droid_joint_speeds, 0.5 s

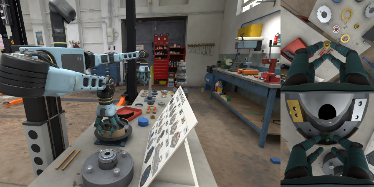R joints 89 53 -107 131 78 -77 80, 341 -152 919, 0 0 -100, 100 -1 0, 29, tips 19 -22 130, 19 22 131, -19 18 131, -19 -19 131. L joints 88 83 -81 99 91 -97 -129, 433 449 1040, 0 0 -100, 81 58 0, 13, tips 19 14 130, 19 -16 131, -19 -5 130, -19 5 130. Torso joints 733. Base. Camera 584 -749 1258, -15 96 -25, 99 15 -1

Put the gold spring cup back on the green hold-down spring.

[0.21, 0.20, 0.20, 0.03, 0.34, -0.21, -0.22, 0.76, 0.000, 0.000, 0.002, 0.000, 0.000, 0.000, 0.000, 0.002, 0.000, 0.000, 0.000, 0.000, 0.05, -0.11, 0.10, 0.37, 0.10, -0.12, 0.34, 1.00, 0.000, 0.000, 0.000, 0.000, 0.000, 0.000, 0.000, 0.000, 0.000, 0.000, 0.000, 0.000, 0.000, 0.000, 0.000, 0.000]
